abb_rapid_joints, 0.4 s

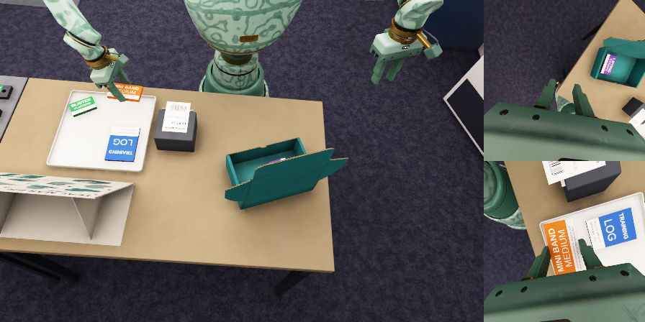R joints 47 105 -91 127 95 -38 -46, 224 -410 872, 11 28 -95, 95 -30 2, 54. L joints 116 57 -105 113 125 -101 92, 461 277 1089, 14 2 -99, 10 -99 0, 34. Torso joints 362. Base. Camera 971 -241 1745, -44 15 -88, 20 98 6
T_ROB_R: MoveAbsJ [46.8,105.1,-90.6,127.2,95.2,-37.7,-46.3], vmax, fine, tool0;
T_ROB_R: g_MoveTo 53.6;
T_ROB_L: MoveAbsJ [115.8,57.3,-105.0,112.7,124.8,-101.0,91.5], vmax, fine, tool0;
T_ROB_L: g_MoveTo 34.0;
Set_torso [362.1];
Set_base [0.0,0.0,0.0];

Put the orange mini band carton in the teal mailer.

T_ROB_R: MoveAbsJ [49.3,92.7,-81.3,133.7,80.0,-51.3,2.4], vmax, fine, tool0;
T_ROB_R: g_MoveTo 43.9;
T_ROB_L: MoveAbsJ [115.8,57.3,-104.9,112.7,124.8,-101.0,91.5], vmax, fine, tool0;
Set_base [0.0,0.1,0.0];
